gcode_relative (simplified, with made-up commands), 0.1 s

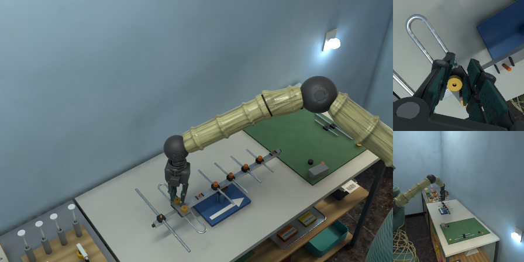R 833 200 949, 0 0 -100, -86 -51 0, 24. Base. Camera 51 966 2231, 50 -55 -67, -74 -67 0

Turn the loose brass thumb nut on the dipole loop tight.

G91 G1 X-0.7 Y0.2 Z-0.1 A0.0 B0.0 C-2.2 S14.3
